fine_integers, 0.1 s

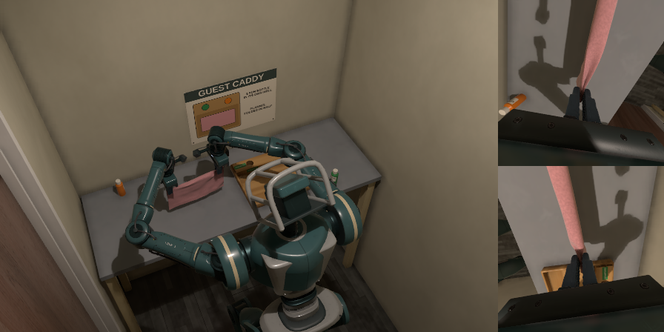R 534 72 153, 6 1 -100, 99 12 6, 7. L 513 292 153, 5 1 -100, -99 -11 -6, 7. Base. Camera -704 441 1589, 62 -26 -74, -40 -92 -2
53447,7195,15292,20616,23201,753,728,51307,29167,15328,-23053,20637,-477,701,0,0,0

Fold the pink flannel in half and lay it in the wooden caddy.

55173,2763,17877,19947,23477,1093,449,52058,24593,17885,-23295,19941,-700,387,-9,8,1
